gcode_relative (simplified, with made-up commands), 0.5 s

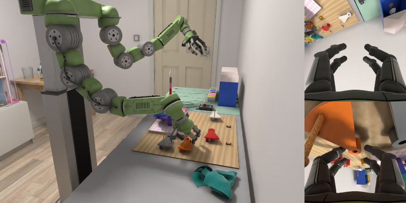R 612 -60 822, 20 56 -81, -94 34 0, 44, tips 18 -30 146, 18 30 147, -18 30 146, -18 -30 146. L 578 465 1171, 61 -35 -71, 50 87 0, 43, tips 18 30 147, 18 -29 146, -18 -30 147, -18 30 146. Base. Camera 762 -994 1310, -32 89 -31, 94 33 -1

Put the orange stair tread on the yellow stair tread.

T1 G91 G1 X0.0 Y0.0 Z0.0 A0.0 B0.0 C0.0 S30.5
T1 M100 (thumb) 0.0 6.5 0.5
T1 M100 (index) 0.0 -8.5 0.1
T1 M100 (middle) 0.0 -6.1 0.6
T1 M100 (ring) 0.0 6.0 0.6
